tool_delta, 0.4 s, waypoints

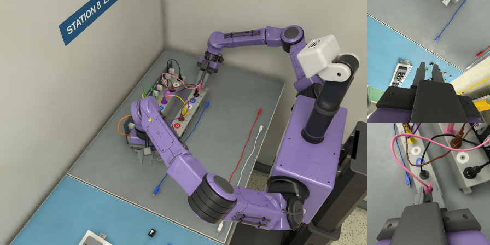R 83 1087 1162, -33 82 -47, -82 0 57, 21. L -127 917 611, -8 98 -16, 100 7 -7, 21. Base. Camera 1149, 0 76 65, 100 0 0

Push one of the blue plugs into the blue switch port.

R568478403500461493500 L500500500 B500500500
